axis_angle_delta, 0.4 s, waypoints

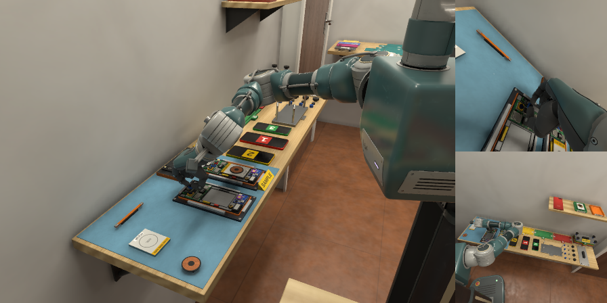R 494 -122 825, -7 -16 -98, 92 -39 0, 1, tips 18 36 106, 18 59 108, 7 45 66, -10 41 59, -21 41 53. Base. Camera 329 586 1325, 9 -87 -48, -100 -10 0

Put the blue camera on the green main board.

position: -0.7 0.2 -0.7; gripper: 0.0; thumb: 0.0 0.3 -0.1; index: 0.0 -0.2 -0.1; middle: 0.0 0.0 0.0; ring: 0.0 0.0 0.0; little: 0.0 0.0 0.0
base: 0.0 0.0 0.0
